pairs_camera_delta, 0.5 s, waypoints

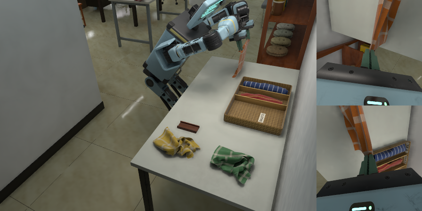R 576 -397 1805, 35 83 43, 81 -5 -58, 2. L 676 -510 1942, 36 83 43, -81 4 59, 2. Base. Camera 1825, -7 -80 -60

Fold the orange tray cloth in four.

R: position x=+42 y=+34 z=+0 rotation rx=+0.1 ry=-0.1 rz=+0.1 grip=+3 | L: position x=+42 y=+34 z=+0 rotation rx=+0.2 ry=+0.1 rz=+0.0 grip=+3 | base forward=+0 left=+0 turn_left=+0.0
